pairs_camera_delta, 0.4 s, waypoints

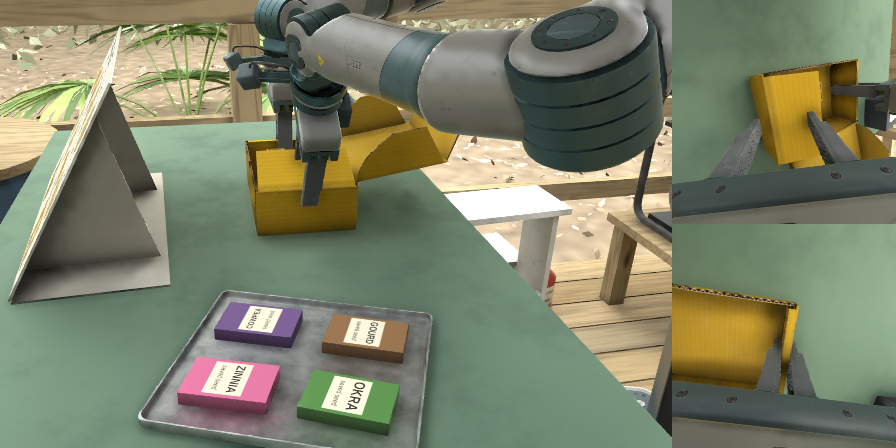R -92 -103 1189, -1 90 43, -18 -42 89, 9. L -43 -71 961, -11 52 85, -14 -85 50, 72. Base. Camera 434, 1 -91 -42

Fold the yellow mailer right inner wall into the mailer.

R: position x=+1 y=+8 z=+2 rotation rx=-0.2 ry=+0.4 rz=-0.4 grip=-5 | L: position x=-3 y=+10 z=+20 rotation rx=-8.2 ry=+0.6 rz=-1.7 grip=-20 | base forward=+0 left=+0 turn_left=+0.0
